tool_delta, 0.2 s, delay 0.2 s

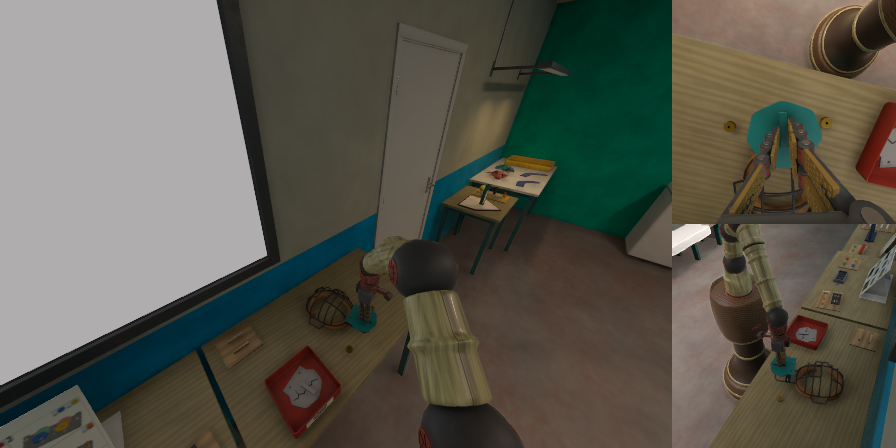R 126 812 608, -1 100 -1, -51 -1 -86, 13. Base. Camera 1770, 0 51 86, 100 0 0

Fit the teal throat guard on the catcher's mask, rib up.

R517487526501501502493 B500500500
